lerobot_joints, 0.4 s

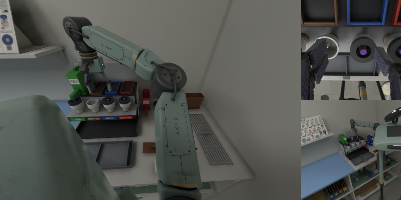R joints -35 117 -78 70 -68 109 -114, 376 536 280, 0 1 -100, 70 -71 -1, 76. Torso joints 603. Base. Head 42 38. Camera 220 58 546, 59 53 -62, 67 -74 0
{"j1.pos": -34.7, "j2.pos": 117.0, "j3.pos": -77.6, "j4.pos": 69.8, "j5.pos": -68.0, "j6.pos": 109.0, "j7.pos": -113.6, "grip.pos": 63, "t1.pos": 603.4, "forward.pos": 0.0, "left.pos": 0.0, "turn_left.pos": 0.0, "pan.pos": 42.0, "tilt.pos": 38.0}

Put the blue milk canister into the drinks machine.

{"j1.pos": -22.5, "j2.pos": 116.7, "j3.pos": -74.4, "j4.pos": 69.7, "j5.pos": -68.9, "j6.pos": 111.8, "j7.pos": -124.7, "grip.pos": 63, "t1.pos": 603.5, "forward.pos": 0.0, "left.pos": 0.0, "turn_left.pos": 0.0, "pan.pos": 41.9, "tilt.pos": 38.0}
